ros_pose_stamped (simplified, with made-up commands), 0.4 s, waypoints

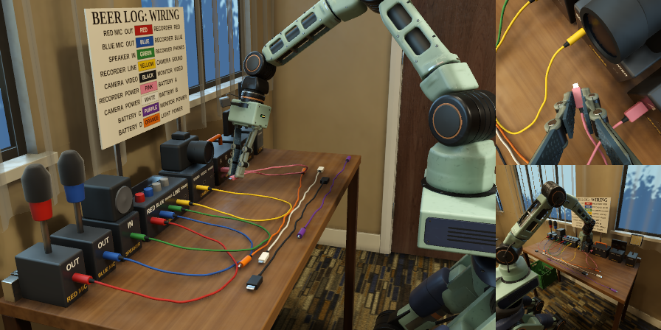R 570 -80 71, 14 32 -94, 92 -39 0, 13. Base. Camera 87 1077 480, 35 -89 -30, -93 -35 -3
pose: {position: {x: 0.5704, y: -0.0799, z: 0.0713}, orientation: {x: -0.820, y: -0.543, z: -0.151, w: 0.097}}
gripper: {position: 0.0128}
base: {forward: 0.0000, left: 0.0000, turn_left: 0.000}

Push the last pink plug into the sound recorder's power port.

pose: {position: {x: 0.5635, y: -0.0487, z: 0.0955}, orientation: {x: -0.914, y: -0.364, z: -0.166, w: 0.070}}
gripper: {position: 0.0000}
